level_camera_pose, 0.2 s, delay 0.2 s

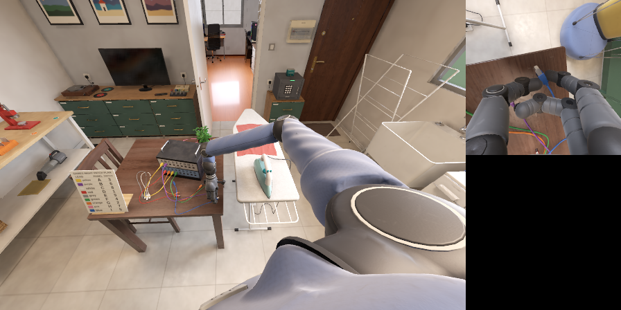R -122 941 570, 5 96 -27, -20 -25 -95, 0, tips 0 -12 166, 15 11 174, -15 -25 119. Base. Camera 1736, 0 69 72, 100 0 0
R470735392505596473480475405000t500500500i500500500m500500500 B500500500

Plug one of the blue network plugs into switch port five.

R468733394507596474485475404000t500507497i500485493
